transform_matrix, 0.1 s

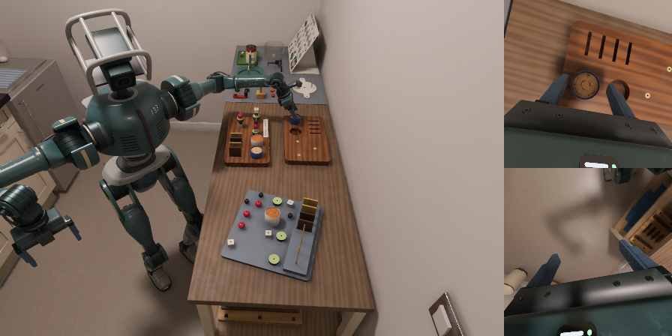R 333 -417 233, 0 0 -100, 0 100 0, 110. L 227 757 85, 37 35 -86, 69 -73 0, 72. Base. Camera 1053 -351 1011, -52 50 -70, 69 72 0
right matrix: -1.000 0.000 0.000 0.333 0.000 1.000 0.000 -0.417 0.000 0.000 -1.000 0.233; gripper: 0.110
left matrix: 0.627 0.687 0.367 0.227 0.591 -0.726 0.350 0.757 0.507 -0.003 -0.862 0.085; gripper: 0.072
base: 0.000 0.000 0.000

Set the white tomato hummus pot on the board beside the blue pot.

left matrix: 0.627 0.687 0.367 0.243 0.592 -0.727 0.349 0.734 0.506 -0.002 -0.862 0.107
